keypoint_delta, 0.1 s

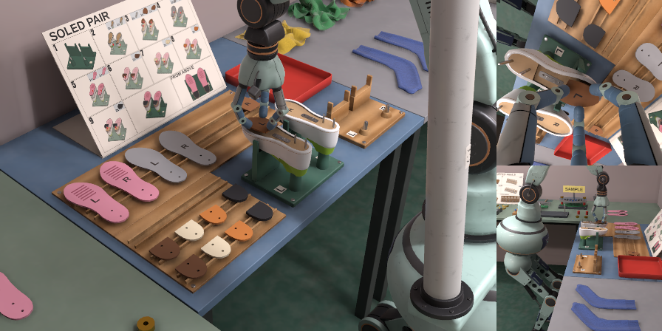R 30 708 1086, 0 100 0, -77 0 64, 37, tips 0 -26 146, 24 13 147, -23 13 147. Base. Camera 849, 0 61 79, 100 -1 0

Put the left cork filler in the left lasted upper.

R501505500487500510511500490t500509497i487494495m512494495 B500500500
